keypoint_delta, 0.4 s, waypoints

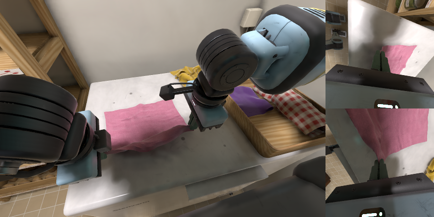R 87 310 220, -4 99 12, -24 -13 96, 2. L -148 307 131, -7 96 26, -25 -27 93, 2. Base. Camera 390, 0 74 67, 100 0 0

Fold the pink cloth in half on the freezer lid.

R504527485506500477508505469 L506533478506506480504501488 B500500500
